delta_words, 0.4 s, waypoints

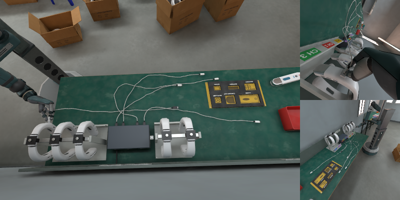R -580 811 185, 21 33 -92, 97 0 22, 0, tips 12 36 123, 16 56 126, 6 45 63. Base. Camera 989, -3 94 33, 100 3 0

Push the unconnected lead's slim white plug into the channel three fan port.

R right 4 down 1 near 10 tipaway 0t509535482i508464479m500500500 B500500500
